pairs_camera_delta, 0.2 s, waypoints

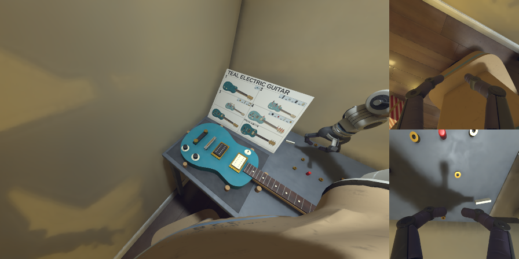R 573 82 621, 9 52 85, -79 -49 38, 25, tips 0 -21 130, 0 20 130. L -322 725 578, 0 66 75, 22 -73 64, 40, tips 0 28 146, 0 -28 147. Base. Head -20 49. Camera 1344, 0 -66 -75

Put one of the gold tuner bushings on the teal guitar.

R: position x=+42 y=-13 z=+21 rotation rx=+0.9 ry=+2.8 rz=-0.5 grip=-1 thumb thumb_x=+0 thumb_y=+0 thumb_z=+0 index index_x=+0 index_y=+0 index_z=+0 | L: position x=+0 y=+0 z=+0 grip=+1 thumb thumb_x=+0 thumb_y=+0 thumb_z=+0 index index_x=+0 index_y=+0 index_z=+0 | base forward=+0 left=+0 turn_left=+0.0
